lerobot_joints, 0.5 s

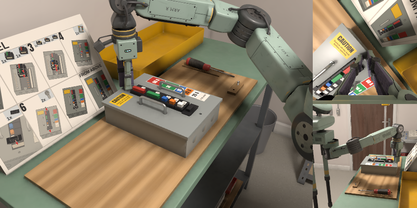R joints 47 109 -78 86 -71 102 -4, 761 -8 107, 0 0 -100, 73 -68 0, 13. Torso joints 582. Base. Camera 300 608 548, 42 -71 -56, -86 -50 0
{"j1.pos": 46.6, "j2.pos": 109.0, "j3.pos": -78.4, "j4.pos": 85.6, "j5.pos": -71.4, "j6.pos": 102.4, "j7.pos": -3.9, "grip.pos": 10, "t1.pos": 582.4, "forward.pos": 0.0, "left.pos": 0.0, "turn_left.pos": 0.0}

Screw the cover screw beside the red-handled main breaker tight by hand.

{"j1.pos": 46.5, "j2.pos": 107.9, "j3.pos": -77.3, "j4.pos": 86.1, "j5.pos": -72.6, "j6.pos": 103.2, "j7.pos": -17.9, "grip.pos": 7, "t1.pos": 582.4, "forward.pos": 0.0, "left.pos": 0.0, "turn_left.pos": 0.0}
